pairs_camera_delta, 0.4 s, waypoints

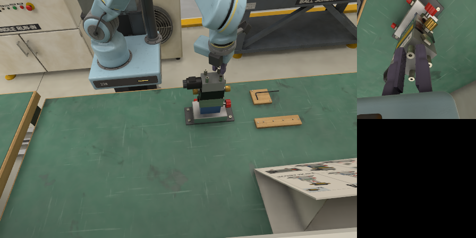R 127 -148 617, 16 44 88, 82 44 -37, 15. Base. Camera 654, -5 -56 -83

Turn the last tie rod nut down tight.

position x=+2 y=-6 z=+4 rotation rx=-12.6 ry=-29.3 rz=-39.8 | base forward=+0 left=+0 turn_left=+0.0
